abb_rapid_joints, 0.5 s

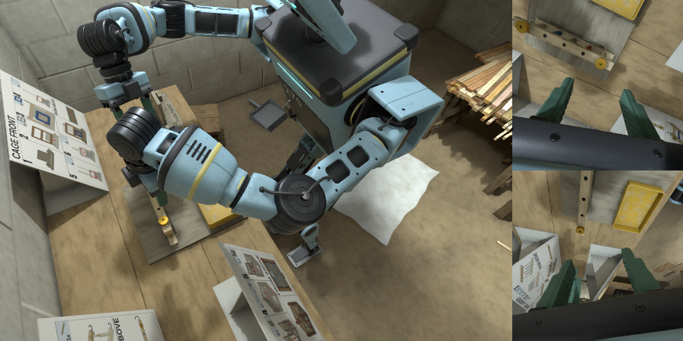R joints 121 23 -75 74 -70 88 120, 562 -50 330, -2 45 -89, -91 -38 -17, 60. L joints 115 19 -70 70 -93 103 -118, 592 103 280, 5 -12 -99, -18 98 -12, 60. Torso joints 442. Base. Camera 582 553 886, -29 -51 -81, -88 48 1
T_ROB_R: MoveAbsJ [121.1,22.9,-75.2,73.9,-70.4,88.3,120.3], vmax, fine, tool0;
T_ROB_R: g_MoveTo 60.2;
T_ROB_L: MoveAbsJ [115.2,18.8,-70.2,70.2,-92.8,103.1,-118.1], vmax, fine, tool0;
T_ROB_L: g_MoveTo 60.0;
Set_torso [441.8];
Set_base [0.0,0.0,0.0];

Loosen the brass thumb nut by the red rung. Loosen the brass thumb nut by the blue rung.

T_ROB_R: MoveAbsJ [120.0,14.9,-92.7,62.9,-79.7,89.5,154.0], vmax, fine, tool0;
T_ROB_L: MoveAbsJ [112.3,14.1,-78.6,63.1,-95.5,99.4,-148.4], vmax, fine, tool0;
Set_torso [442.7];
Set_base [-0.2,0.2,0.0];
